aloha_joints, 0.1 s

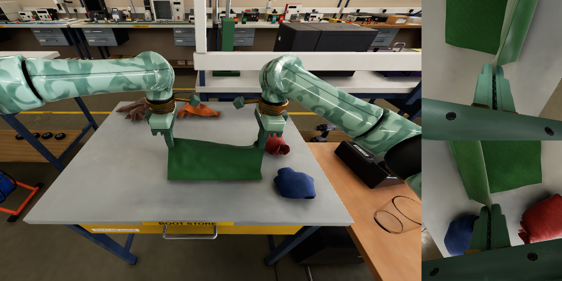R joints 90 29 -67 90 129 -136 16, 557 -157 920, -1 0 -100, 100 1 -1, 2. L joints 116 26 -104 88 132 -99 -1, 559 125 925, 0 0 -100, -100 0 0, 2. Torso joints 231. Base. Head 0 43. Camera 197 0 1269, 73 0 -68, 0 -100 0
[2.019, 0.459, -1.817, 1.528, 2.307, -1.730, -0.012, 0.02, 1.562, 0.514, -1.163, 1.565, 2.254, -2.365, 0.285, 0.02, 0.231, 0.000, 0.000, 0.000, 0.000, 0.752]

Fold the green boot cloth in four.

[1.968, 0.415, -1.809, 1.398, 2.306, -1.741, -0.086, 0.00, 1.537, 0.456, -1.139, 1.429, 2.196, -2.364, 0.193, 0.01, 0.231, 0.000, 0.000, 0.000, 0.000, 0.753]
